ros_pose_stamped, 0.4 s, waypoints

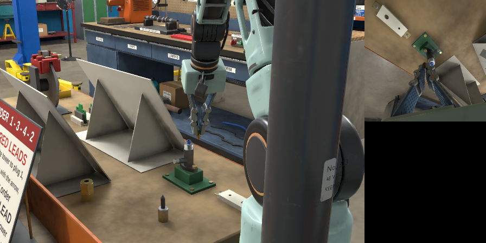R 565 -258 168, 31 -16 -94, 43 90 -1, 5. Base. Camera -282 386 535, 78 -54 -32, -57 -82 0
pose: {position: {x: 0.5650, y: -0.2576, z: 0.1675}, orientation: {x: 0.218, y: 0.960, z: -0.042, w: 0.172}}
gripper: {position: 0.0048}
base: {forward: 0.0000, left: 0.0000, turn_left: 0.000}

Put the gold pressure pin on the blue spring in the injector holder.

pose: {position: {x: 0.5976, y: -0.2521, z: 0.1663}, orientation: {x: 0.204, y: 0.962, z: -0.039, w: 0.178}}
gripper: {position: 0.0002}
base: {forward: 0.0000, left: -0.0001, turn_left: 0.000}
